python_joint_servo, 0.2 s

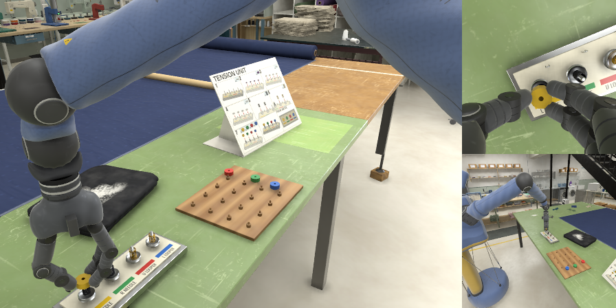R joints -52 141 37 100 -59 23 -89, 792 -375 932, 0 0 -100, -60 -80 0, 16, tips 0 -20 176, 15 19 177, -15 19 177. Torso joints 616. Base. Camera 358 16 1422, 31 -85 -43, -94 -35 0
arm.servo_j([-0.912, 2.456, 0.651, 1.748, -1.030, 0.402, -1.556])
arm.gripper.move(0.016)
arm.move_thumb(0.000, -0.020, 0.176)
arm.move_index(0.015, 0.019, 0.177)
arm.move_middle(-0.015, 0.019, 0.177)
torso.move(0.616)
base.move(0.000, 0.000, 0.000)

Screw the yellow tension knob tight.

arm.servo_j([-0.945, 2.431, 0.709, 1.737, -1.087, 0.387, -1.144])
arm.gripper.move(0.002)
arm.move_thumb(0.000, -0.013, 0.173)
arm.move_index(0.015, 0.014, 0.176)
arm.move_middle(-0.015, 0.015, 0.176)
